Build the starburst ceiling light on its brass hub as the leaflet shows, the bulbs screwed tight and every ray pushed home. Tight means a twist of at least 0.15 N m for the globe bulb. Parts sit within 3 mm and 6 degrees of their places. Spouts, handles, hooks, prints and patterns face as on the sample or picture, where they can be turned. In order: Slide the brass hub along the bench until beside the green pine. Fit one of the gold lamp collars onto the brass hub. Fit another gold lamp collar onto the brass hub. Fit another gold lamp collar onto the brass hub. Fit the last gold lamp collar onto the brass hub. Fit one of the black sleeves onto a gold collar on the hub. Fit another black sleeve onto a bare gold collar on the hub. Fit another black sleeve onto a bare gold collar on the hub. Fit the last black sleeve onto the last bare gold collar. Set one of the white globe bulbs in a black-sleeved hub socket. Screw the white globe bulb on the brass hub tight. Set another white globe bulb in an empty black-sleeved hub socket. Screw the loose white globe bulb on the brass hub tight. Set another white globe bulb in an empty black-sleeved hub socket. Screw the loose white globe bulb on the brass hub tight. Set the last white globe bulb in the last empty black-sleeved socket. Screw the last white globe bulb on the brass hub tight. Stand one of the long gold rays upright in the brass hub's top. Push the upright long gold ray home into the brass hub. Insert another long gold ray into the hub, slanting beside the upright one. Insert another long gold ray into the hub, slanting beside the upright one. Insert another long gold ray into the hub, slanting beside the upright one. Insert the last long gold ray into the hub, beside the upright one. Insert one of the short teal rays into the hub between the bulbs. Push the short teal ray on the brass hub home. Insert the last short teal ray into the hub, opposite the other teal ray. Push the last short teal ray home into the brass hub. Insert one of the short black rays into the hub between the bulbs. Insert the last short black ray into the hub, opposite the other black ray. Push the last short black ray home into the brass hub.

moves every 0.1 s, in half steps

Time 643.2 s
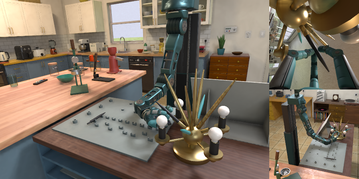C519 R531581415540450423480414546011t500492648i519511653m491505649e546573514

R503498501t500496500i502501499m497502500
Rt500496500m496502499
R498502507t500497500i501500500m497502500
R491506518t500498500i499499500
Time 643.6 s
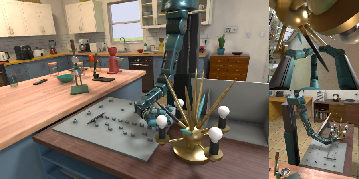C519 R531581415540450423480414546018t500487648i521512652m488507648e546574514

R474504531t500500501i498499500m500500501
R460498545501498502500t500498501m499500501
R440482549507498508500t500495502m497502502
R424458544515496514500t500494502m496502502
